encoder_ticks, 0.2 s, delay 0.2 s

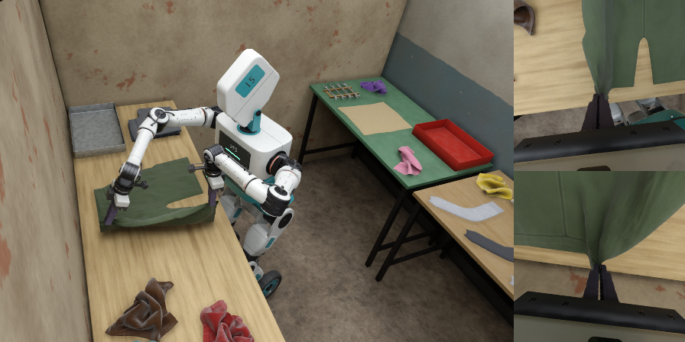R joints 106 9 -115 57 -87 70 -112, 683 -120 909, 39 -14 -91, 34 94 1, 5. L joints 113 33 -88 119 114 -93 68, 330 93 974, 0 0 -100, -34 -94 0, 2. Torso joints 278. Base. Camera 1041 951 2134, -56 -50 -66, -73 67 11
3257,2150,742,2692,1060,2849,770,5,3335,2418,1045,3406,3345,992,2823,2,278,0,0,2048

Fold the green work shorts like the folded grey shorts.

3289,2241,753,2775,1071,2855,751,6,3373,2303,1084,3329,3407,972,2877,0,278,0,0,2048
